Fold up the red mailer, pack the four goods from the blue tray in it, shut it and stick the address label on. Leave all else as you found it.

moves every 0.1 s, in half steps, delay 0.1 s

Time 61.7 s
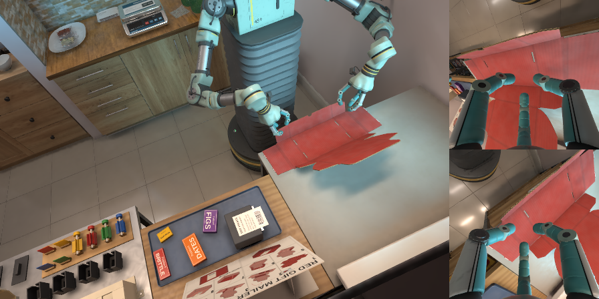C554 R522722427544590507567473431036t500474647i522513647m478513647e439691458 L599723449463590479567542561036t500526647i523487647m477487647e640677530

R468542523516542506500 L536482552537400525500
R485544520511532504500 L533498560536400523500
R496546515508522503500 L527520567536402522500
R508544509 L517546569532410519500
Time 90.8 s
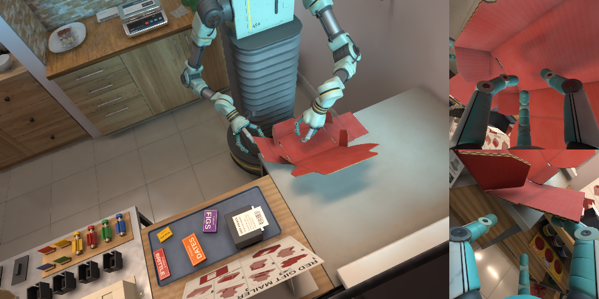C554 R494748427553551433429483431101t500442647i550529647m450529647e419717522 L547733422465593487588537530036t500538651i517490646m482490647e602690490

L627446517474518481500e585480544
L650472518470522476500t500498498i502499500m498499500e585496565
L659488520467522475500t500500499e581508580
L658496518467522475500t500501499i502499500
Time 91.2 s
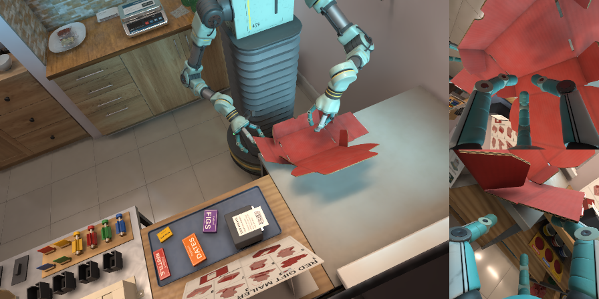C554 R494749427553551433429483431101t500442647i550529647m450529647e419717522 L563722423472594479593532519028t500523647i519489646m481489647e614685495

L641508513471520478500t500501500
L615522504474516481500
L573542492483510486500
L536558482490506491500
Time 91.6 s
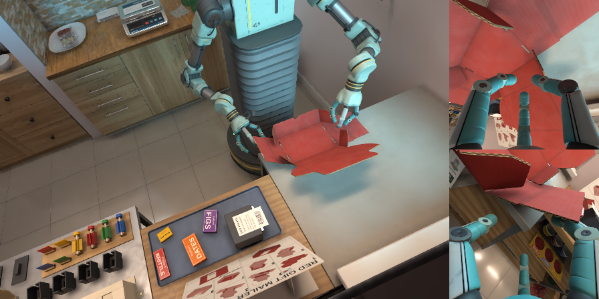C554 R494748427553551432429483431101t500442647i550529647m450529647e419717522 L586723425480592467597523504031t500524646i521488646m480488647e625686507

L507568477
L493566475t500496500i497502500m504502500
L490550482i496502500
Lt500495500i496502500m504502500
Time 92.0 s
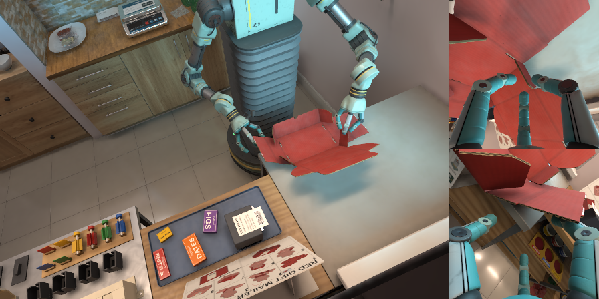C554 R494748427553551433429483431101t500442647i550529647m450529647e419717522 L590733421482591463598520500030t500523646i520488646m480489647e622691509

L497510497t500495500i496502500m505503500
Lt500496500i496502500
Lt500495500i496502500m505503500
Lt500496500i496502500m505503500
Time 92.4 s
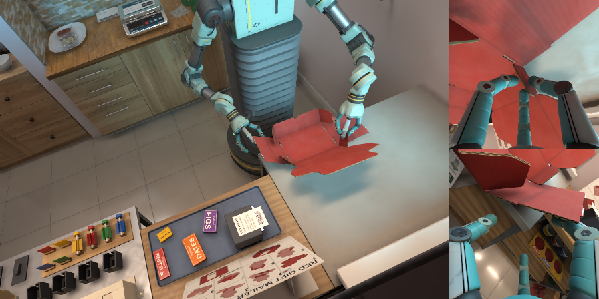C554 R494748427553551432429483431101t500442647i550529647m450529647e419717522 L590736420482591463598520500018t500517646i516491647m486492647e620693508

Lt500495500i496502500m505503500
Lt500495500i496503500m505503500
Lt500495500i496503500m505503500
Lt500501500i496503500m501501499
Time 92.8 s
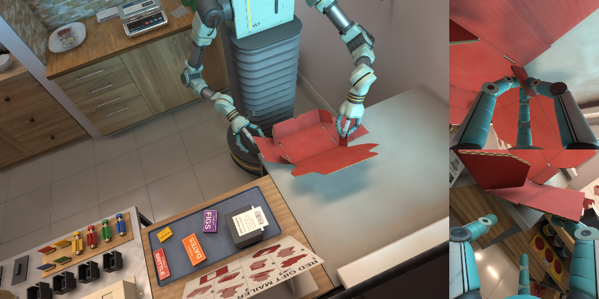C554 R494748427553551433429483431101t500442647i550529647m450529647e419717522 L590736420482591463598520500007t500511647i511493647m491495647e620693508

Li495503500
Lt500501499i494504499
Lt500497499i498502498m502501499
Lt500487494i487508491m514508492
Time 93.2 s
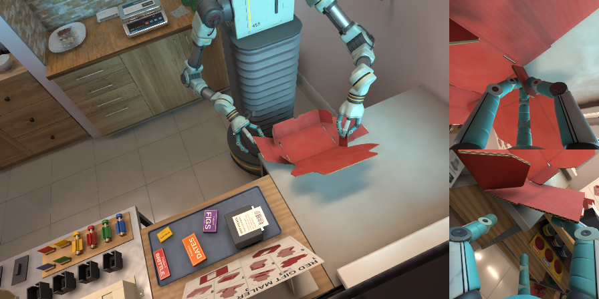C554 R494748427553551432429483431101t500442647i550529647m450529647e419717522 L590736420482591463598520500004t500513647i507495648m492495646e620693508

Lt500478488i476514480m525514481
L497496503t500473482i469518471m531518472
L488500512503496497500i470518472
L475504522506492493500
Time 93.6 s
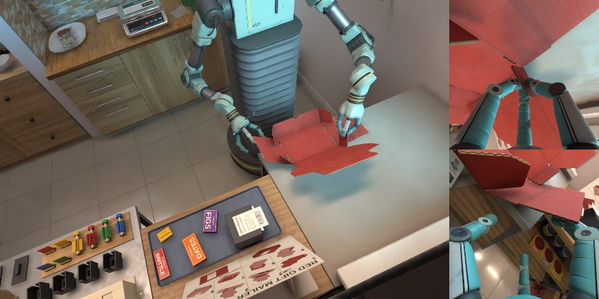C554 R494748427553551432429483431101t500442647i550529647m450529647e419717522 L590736420482591463598520500000t500510646i505496646m495497645e620693508

L464510529508486492500
L459514531510480493500
L460522533512474497500e472522497
L461528530513472501500
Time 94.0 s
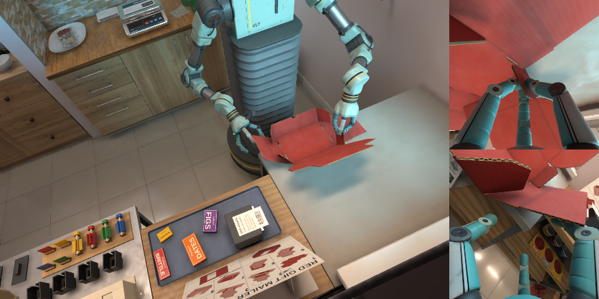C554 R494748427553551432429483431101t500442647i550529647m450529647e419717522 L586737423487593465598516507000t500509645i505496646m495497645e619694508

L469526524510478502500t500476484
L482520514507486501500
hold
hold
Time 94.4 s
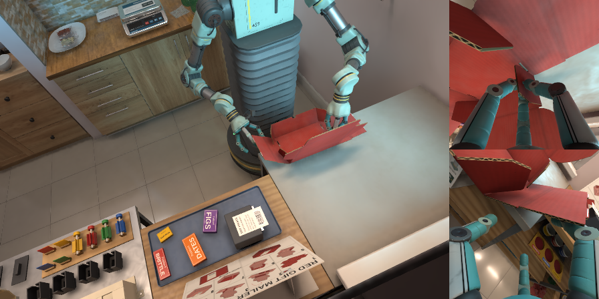C554 R494748427553551432429483431101t500442647i550529647m450529647e419717522 L581740427492594467597515520000t500508645i505495646m496496645e616696508

hold
hold
R511480506501494506500t500498500i502501500m498501500
R521464513502488510500t500496500i504502500m496503500
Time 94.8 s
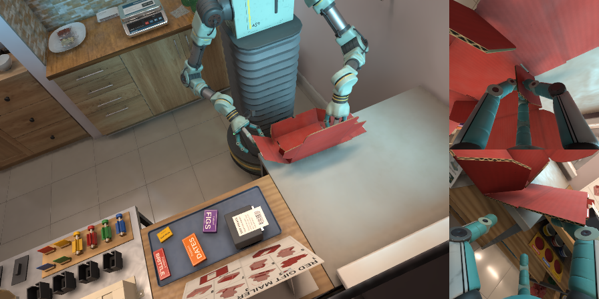C554 R494748427553551432429483431101t500442647i550529647m450529647e419717522 L581740427493594468597515521000t500508645i505495646m496496645e616697508

R532450519504482514500t500496500i504502500
R534446522505480515500t500497500i504502500m497502500
R533454521504480514500t500498500i504502500m498501500 L494508501503494503500
R532464519504482509500t500497500i504502500m498501500 L491508500503488503500
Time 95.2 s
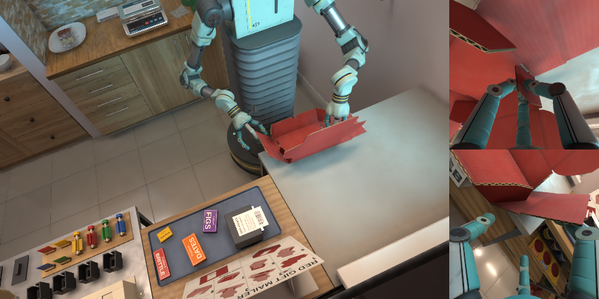C554 R498743429555555437436480426109t500437647i554531647m446532647e418717517 L581740427493594468597515521000t500508645i505495646m496496645e616697508

R531474517503484507500i504502499m498501500 L486508497504480505500
R531478515504486505500t500497500i504502499m498501500 L486506497504476505500t500477485
R531480515502486504500i504501499 L486506497505474507500
R528480514502486504500t500499500e499496463 L486506497505472507500
